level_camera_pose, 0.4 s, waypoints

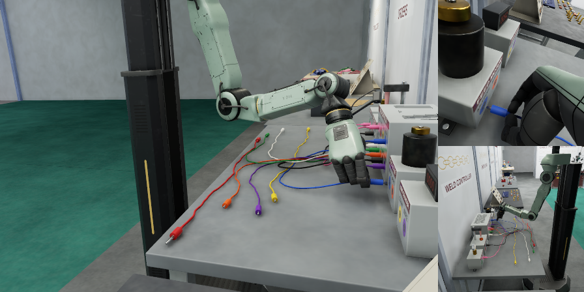R 342 332 825, 36 93 -1, -38 14 -92, 0, tips 22 44 129, 25 64 131, 8 53 79, -13 51 71. Base. Camera 364, -1 25 97, 100 5 0
R585583456536593499462514408000t500500500i500500500m500500500r500500500 B500500500

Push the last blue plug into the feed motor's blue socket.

R588583455536593499462514408000t501504498i501496498
